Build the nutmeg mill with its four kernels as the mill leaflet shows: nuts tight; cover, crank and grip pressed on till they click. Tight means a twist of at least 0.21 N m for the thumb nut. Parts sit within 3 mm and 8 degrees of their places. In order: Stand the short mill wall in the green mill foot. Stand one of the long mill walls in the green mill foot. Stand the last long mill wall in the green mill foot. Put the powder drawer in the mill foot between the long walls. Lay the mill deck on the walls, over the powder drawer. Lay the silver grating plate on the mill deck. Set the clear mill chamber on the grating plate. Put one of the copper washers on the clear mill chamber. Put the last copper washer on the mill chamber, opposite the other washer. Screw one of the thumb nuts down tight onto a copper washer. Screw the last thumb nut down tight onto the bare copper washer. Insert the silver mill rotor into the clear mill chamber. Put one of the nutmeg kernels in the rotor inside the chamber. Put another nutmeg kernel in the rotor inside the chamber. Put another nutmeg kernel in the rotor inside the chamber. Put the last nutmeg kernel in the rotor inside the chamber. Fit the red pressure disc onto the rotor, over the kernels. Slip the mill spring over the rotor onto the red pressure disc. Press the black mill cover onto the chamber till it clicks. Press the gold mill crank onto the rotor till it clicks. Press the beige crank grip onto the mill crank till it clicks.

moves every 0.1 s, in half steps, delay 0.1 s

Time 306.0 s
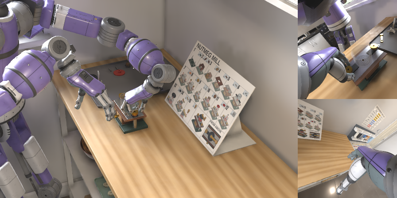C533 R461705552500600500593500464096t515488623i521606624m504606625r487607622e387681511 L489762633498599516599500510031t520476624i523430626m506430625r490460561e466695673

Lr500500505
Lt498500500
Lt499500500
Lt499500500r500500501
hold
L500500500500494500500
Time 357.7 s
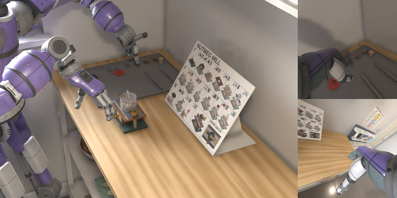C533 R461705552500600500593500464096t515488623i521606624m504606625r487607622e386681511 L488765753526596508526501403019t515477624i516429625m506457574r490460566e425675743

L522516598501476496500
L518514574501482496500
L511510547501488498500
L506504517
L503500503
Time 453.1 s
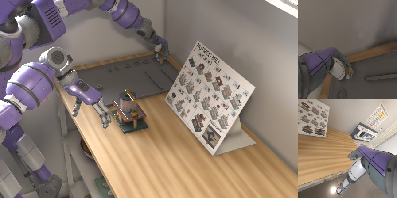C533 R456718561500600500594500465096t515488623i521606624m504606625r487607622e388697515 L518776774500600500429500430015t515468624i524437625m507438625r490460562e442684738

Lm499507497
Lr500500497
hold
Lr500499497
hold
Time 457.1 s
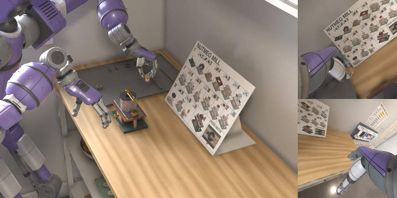C533 R456718561500600500594500465096t515488623i521606624m504606625r487607622e387697515 L501745677501600500405501468014t515468624i524438625m506439624r489457556e446671733

Le497534513
Le500526508
hold
hold
hold
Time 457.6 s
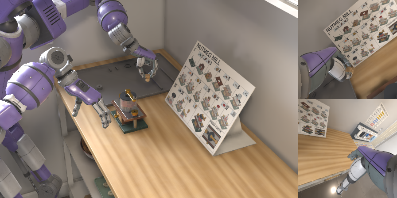C533 R456718561500600500594500465096t515488623i521606624m504606625r487607622e388697515 L501745677501600500405501468014t515468624i524438625m506439624r489457556e445676735

hold
L486488452500506500500
L470478404500512500500e551470440
L465474381502514500500e561466421
L463476381500514500500
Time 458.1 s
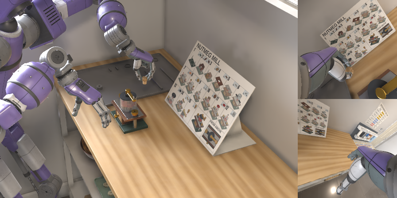C533 R456718561500600500594500465096t515488623i521606624m504606625r487607622e387697515 L496741660501600501403501475014t515468624i524438625m506439624r489457556e454671724

L463476392500512500500
L464478402500510500500
L470484421500508500500
L480490445500508500500t500486495m501506498
L491494473
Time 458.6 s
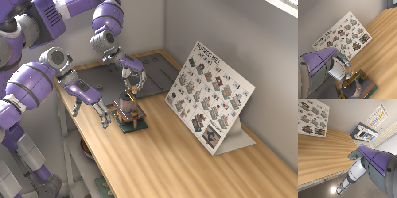C533 R456718560500600500594500465096t515488623i521606624m504606625r487607622e387697515 L488736637502600501401502484014t515468624i524438625m506439625r489457556e463663704

hold
L500498502499500502500
hold
L500500500
Lt501491498i499506498m500504499
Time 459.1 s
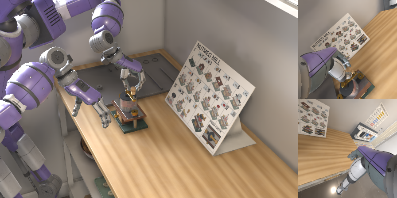C533 R456718561500600500594500465096t515488623i521606624m504606625r487607622e387697515 L487736636501600500401501484015t515468624i524438625m507439625r489457556e463663703

hold
hold
L499504494502500500500t501490497
L498508490504500499500e509510485
L499508494e506508490
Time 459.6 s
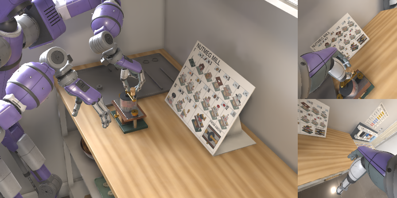C533 R456718561500600500594500465096t515488623i521606624m504606625r487607622e387697515 L487737635501600502401501484015t515468624i524438625m507439625r489457556e464664701

L500506498
L502504501
L503506503
L503506503
L502506501
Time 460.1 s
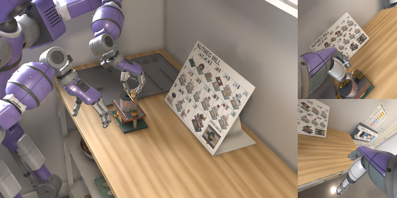C533 R456718561500600500594500465096t515488623i521606624m504606625r487607622e388697515 L488738635501600502401501485015t515468624i524438625m507439625r489457556e464664701

L500508500
L498510499t502489497m499504498
L498508500500500500500t502487496i498507498m499505498
Lt503485496i498508498m500505498
Lt503484495m500506498
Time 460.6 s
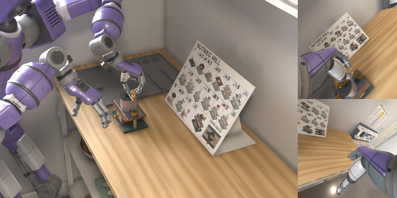C533 R456718561500600500594500465096t515488623i521606624m504606625r487607622e388697515 L488739635502600502401502485015t515468624i523438625m506439624r489457556e464665701

hold
Lt502485495
L498502500
L498494500
L500488500
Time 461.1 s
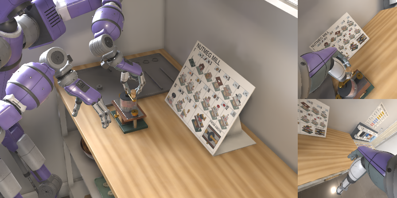C533 R456718561500600500594500465096t515488623i521606624m504606625r487607622e388697515 L487738635501600502401501485015t516468624i523437626m506439625r489457556e464664701

L500484500
hold
L500496500
hold
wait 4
L498504499501500498500
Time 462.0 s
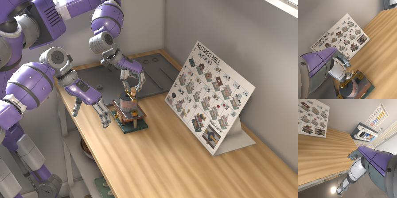C533 R456718561500600500594500465096t515488623i521606624m504606625r487607622e388697515 L487736635501600502401502484015t516468624i523437626m506439625r489457556e464663702

L495506497503500495500
L496508499
L500506502
L503506503
L505506503
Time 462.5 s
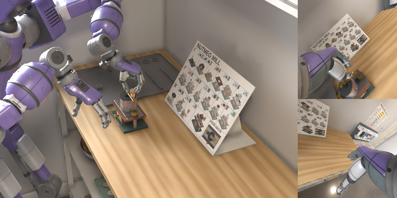C533 R456718561500600500594500465096t515488623i521606624m504606625r487607622e388697515 L487738635503600503401504485015t516468624i523437626m506439625r489457556e464664700

L503506503t500486496i499509497
L503506503
L500508500
L498508499
hold
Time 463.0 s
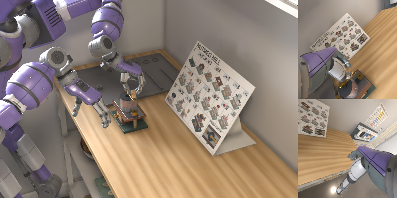C533 R456718561500600500594500465096t515488623i521606624m504606625r487607622e388697515 L488739635503600503401504484015t515468624i524438625m506439625r489457556e465665700

hold
hold
L500506500t502482494i498510497m500508497
L500512500t502481493i498511496
L500514500
L500512500
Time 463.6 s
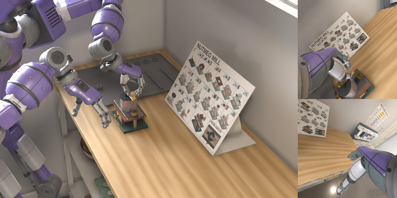C533 R456718561500600500594500465096t515488623i521606624m504606625r487607622e388697515 L487741635504600503401504484014t515468624i524438625m507439625r489457556e465665700

L500516500m499508496
L500520500t502480493
Lt503478492i498512496m499509496
Lt503476491i498513495m500510496
L499516502t504474490i498514495m500511496
hold
L499514502
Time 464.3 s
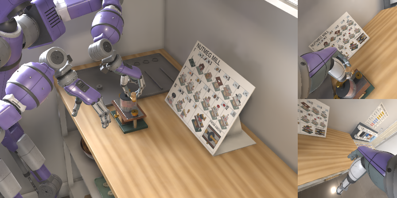C533 R456718561500600500594500465096t515488623i521606624m504606625r487607622e388697515 L488742635504600503401505484014t515467623i524438625m506440624r489457556e465666699

L499506502t503475490
L499498502
L500488502t503477491i497514495m500510496
L500482500
L500486500t502485495i498510497m500506497
L500494500t502487496i498508497m499505498
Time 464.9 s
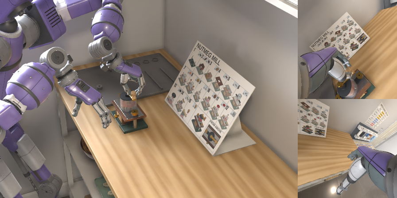C533 R456718561500600500594500465096t515488623i521606624m504606625r487607622e388697515 L487740635503600503401504484014t515468624i524438625m507439625r489457556e464664700

Lt502484495i498509497m499506497
Lt503482494i498510497m500507497
Lt503480493i498511496m500508496
Lt503479493
Lt503480493
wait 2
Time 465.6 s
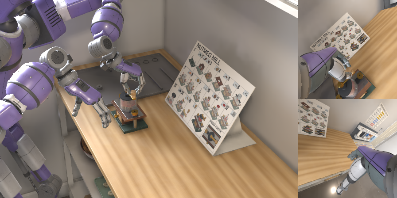C533 R456718561500600500594500465096t515488623i521606624m504606625r487607622e388697515 L487739635503600503401504485014t515468624i523438625m506439625r489457556e464664700

L500502498
L502506500
L502510500
L500512502t502485495i499508497m500506497e504510501
Lt501495498i500503499m500502499e501512504
Lt500501500i500499500m500499500
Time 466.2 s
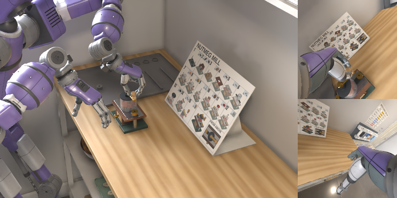C533 R456718560500600500594500465096t515488623i521606624m504606625r487607622e388697515 L488741635503600503401504485015t516468624i523437625m506439624r489457556e465666700

Lt499501500m500499500
Lt500501500i499498500m500498500
Lt500502500i500498500m500498500
Lt500506500i500495500m500493500r500501501
Lt500507500i500493500m500492500r500501505
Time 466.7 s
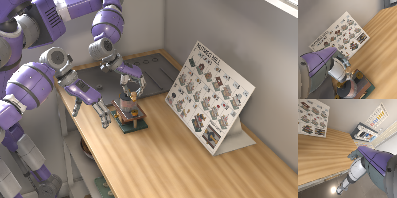C533 R456718561500600500594500465096t515488623i521606624m504606625r487607622e387697515 L488741635503600503401504484021t515471624i523434625m506436624r489457556e465666700

Li500495500m500494501r501503506
Lr501502507
Li501500500
Lr500500503
Lr500500502
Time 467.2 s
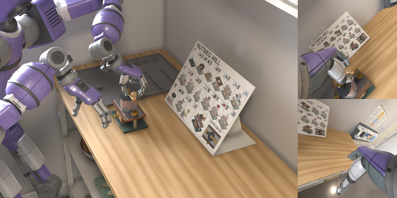C533 R456718561500600500594500465096t515488623i521606624m504606625r487607622e387697515 L488741635503600503401504485034t515477624i524429625m506429625r490460566e465666700

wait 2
L498478500
L493456498
L482446492
L468448485
L456448480
